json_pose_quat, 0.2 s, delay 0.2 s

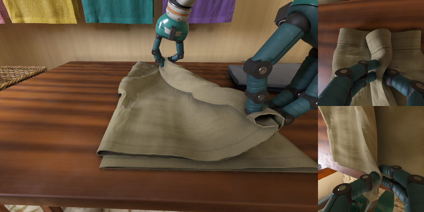R 364 -82 853, -9 48 -87, 17 -86 -49, 0, tips 0 6 141, 12 22 146, -12 21 146. L 687 74 829, 37 30 -88, 16 -95 -26, 0, tips 0 22 143, 12 5 144, -12 4 143. Base. Head 8 30. Camera 187 13 946, 86 12 -50, 14 -99 0
{"right": {"position": [0.364, -0.082, 0.853], "rotation": [0.252, -0.963, -0.093, 0.024], "gripper": 0.000, "thumb": [0.000, 0.006, 0.141], "index": [0.012, 0.022, 0.146], "middle": [-0.012, 0.021, 0.146]}, "left": {"position": [0.687, 0.074, 0.829], "rotation": [0.147, -0.968, -0.051, -0.199], "gripper": 0.000, "thumb": [0.000, 0.022, 0.143], "index": [0.012, 0.005, 0.144], "middle": [-0.012, 0.004, 0.143]}, "base": [0.000, 0.000, 0.000], "head": [0.140, 0.524]}

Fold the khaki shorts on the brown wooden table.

{"right": {"position": [0.365, -0.096, 0.824], "rotation": [0.288, -0.953, -0.089, 0.024], "thumb": [0.000, 0.022, 0.131], "index": [0.012, 0.006, 0.140], "middle": [-0.012, 0.005, 0.140]}, "left": {"position": [0.687, 0.067, 0.822], "rotation": [0.171, -0.961, -0.063, -0.206], "thumb": [0.000, 0.003, 0.136], "index": [0.012, 0.018, 0.136], "middle": [-0.012, 0.016, 0.137]}, "head": [0.138, 0.523]}
